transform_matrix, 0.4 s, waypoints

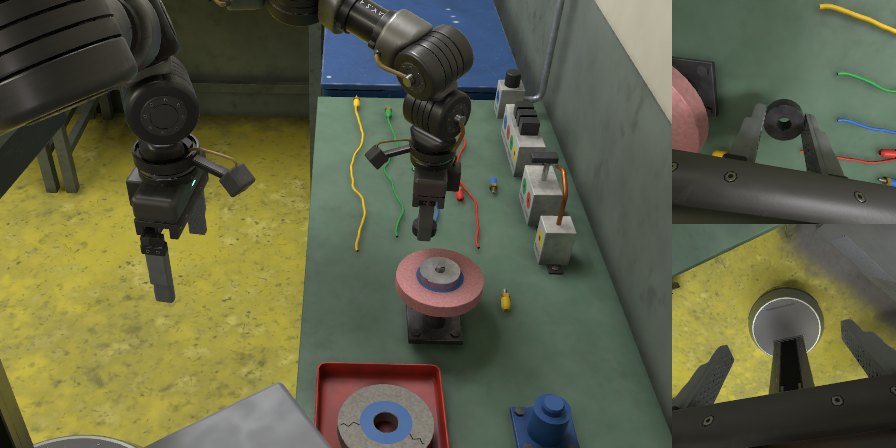R 381 -71 253, 0 0 -100, 0 -100 0, 110. L 655 250 88, 1 0 -100, -4 100 0, 37. Camera 657 -711 842, -12 77 -62, 99 16 1
right matrix: 1.000 -0.001 -0.001 0.381 -0.001 -1.000 -0.001 -0.071 -0.001 0.001 -1.000 0.253; gripper: 0.110
left matrix: -0.999 -0.040 0.005 0.655 -0.040 0.999 -0.003 0.250 -0.005 -0.003 -1.000 0.088; gripper: 0.037

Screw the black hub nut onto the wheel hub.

right matrix: 1.000 0.000 0.000 0.381 0.000 -1.000 0.000 -0.071 0.000 0.000 -1.000 0.253
left matrix: -0.952 -0.306 -0.005 0.663 -0.306 0.952 0.002 0.210 0.005 0.003 -1.000 0.150; gripper: 0.032
